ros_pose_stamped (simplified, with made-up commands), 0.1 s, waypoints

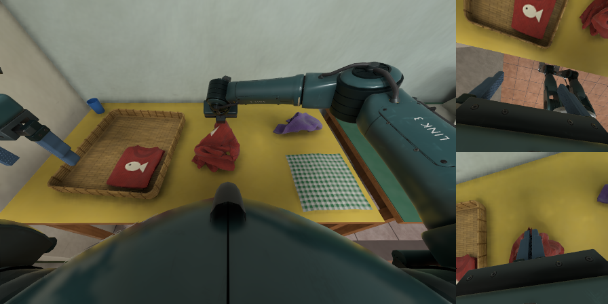R 595 25 182, 55 0 -84, 0 -100 -1, 3. L 274 356 350, 0 0 -100, 0 -100 0, 110. Base. Head 0 52. Camera 104 0 586, 62 0 -79, 0 -100 0
right_pose: {position: {x: 0.5948, y: 0.0248, z: 0.1820}, orientation: {x: -0.959, y: 0.001, z: -0.285, w: 0.002}}
right_gripper: {position: 0.0032}
left_pose: {position: {x: 0.2744, y: 0.3559, z: 0.3505}, orientation: {x: 1.000, y: 0.000, z: 0.000, w: 0.000}}
left_gripper: {position: 0.1100}
base: {forward: 0.0000, left: 0.0000, turn_left: 0.000}
head: {pan: 0.000, tilt: 0.907}

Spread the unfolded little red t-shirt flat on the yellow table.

right_pose: {position: {x: 0.5748, y: 0.0248, z: 0.2420}, orientation: {x: -0.958, y: 0.001, z: -0.285, w: 0.002}}
right_gripper: {position: 0.0000}
left_pose: {position: {x: 0.2743, y: 0.3560, z: 0.3499}, orientation: {x: 1.000, y: 0.000, z: 0.000, w: 0.000}}
base: {forward: 0.0001, left: -0.0001, turn_left: 0.000}
head: {pan: -0.007, tilt: 0.902}
